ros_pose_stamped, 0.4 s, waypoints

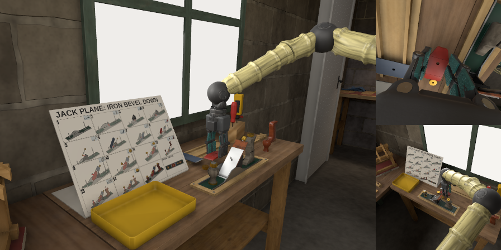R 831 -381 52, -3 -2 -100, -87 50 2, 44. Base. Camera 773 657 426, 16 -95 -26, -98 -18 3
pose: {position: {x: 0.8309, y: -0.3814, z: 0.0515}, orientation: {x: 0.501, y: -0.865, z: 0.000, w: 0.017}}
gripper: {position: 0.0435}
base: {forward: 0.0000, left: 0.0000, turn_left: 0.000}

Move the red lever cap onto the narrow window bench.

pose: {position: {x: 0.8280, y: -0.3863, z: 0.0179}, orientation: {x: 0.502, y: -0.865, z: -0.004, w: 0.005}}
gripper: {position: 0.0334}
